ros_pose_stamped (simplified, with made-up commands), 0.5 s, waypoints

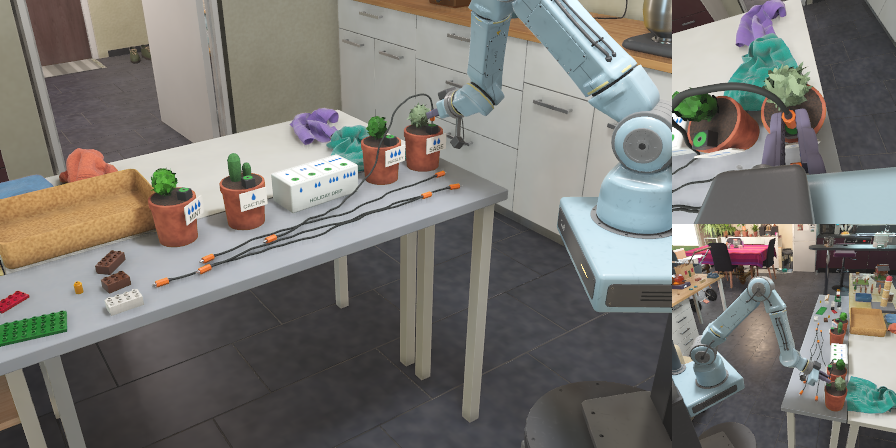R 437 -445 918, 54 -70 -47, -79 -62 0, 12. Base. Camera 537 1239 1484, 8 -88 -46, -100 -7 -4
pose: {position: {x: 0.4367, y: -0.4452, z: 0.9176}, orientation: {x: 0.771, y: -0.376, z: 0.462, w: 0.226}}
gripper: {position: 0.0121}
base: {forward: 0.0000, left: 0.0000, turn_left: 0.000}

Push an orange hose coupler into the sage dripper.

pose: {position: {x: 0.4364, y: -0.4452, z: 0.9002}, orientation: {x: 0.773, y: -0.377, z: 0.458, w: 0.225}}
gripper: {position: 0.0065}
base: {forward: 0.0000, left: -0.0001, turn_left: 0.000}
